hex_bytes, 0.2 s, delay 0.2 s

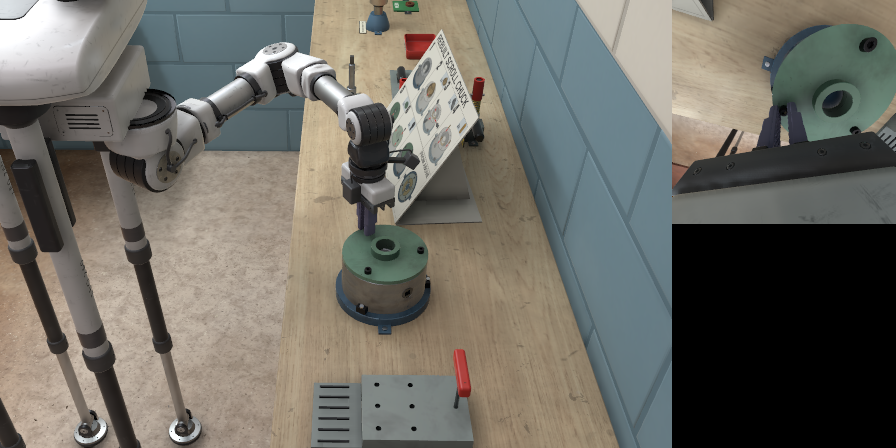R 58 838 1029, 1 100 0, 51 0 -86, 12. Base. Camera 957, 0 63 78, 100 0 0

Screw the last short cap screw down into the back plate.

7FE7F88027EA7F9DBEFFE800800800
